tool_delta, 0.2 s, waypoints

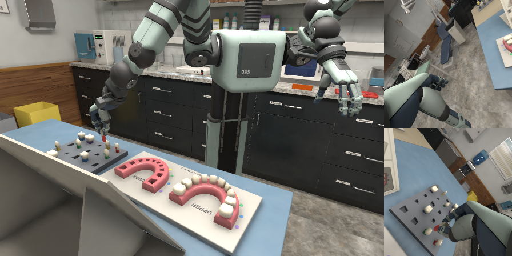R -266 279 620, 0 100 0, -88 0 48, 1, tips 13 31 104, 14 50 106, 5 38 53, -8 36 47. L 354 165 541, 0 100 0, -20 0 98, 81, tips 13 10 103, 18 -89 104, 3 -89 105, -11 -90 102. Base. Camera 395, 1 39 92, 100 -2 0

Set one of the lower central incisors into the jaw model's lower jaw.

R494482500500500520499t502515494i501485495m500500500r500500500 L500500500 B500500500
